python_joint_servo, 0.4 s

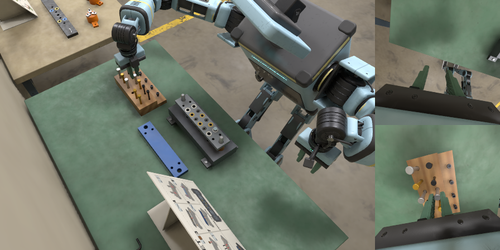R joints 145 63 -106 94 -79 94 -54, 520 -405 103, 0 0 -100, -99 10 0, 15. L joints 145 73 -85 126 112 -108 57, 371 333 173, 0 1 -100, 0 -100 -1, 42. Torso joints 341. Base. Camera 916 437 1028, -35 -44 -82, -76 65 -3
right.servo_j([2.526, 1.097, -1.851, 1.647, -1.380, 1.638, -0.939])
right.gripper.move(0.015)
left.servo_j([2.531, 1.266, -1.477, 2.204, 1.961, -1.884, 1.000])
left.gripper.move(0.042)
torso.move(0.341)
base.move(0.000, 0.000, 0.000)

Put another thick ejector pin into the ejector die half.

right.servo_j([2.626, 1.057, -1.840, 1.581, -1.321, 1.741, -0.957])
right.gripper.move(0.000)
left.servo_j([2.529, 1.268, -1.479, 2.205, 1.959, -1.883, 0.999])
torso.move(0.342)
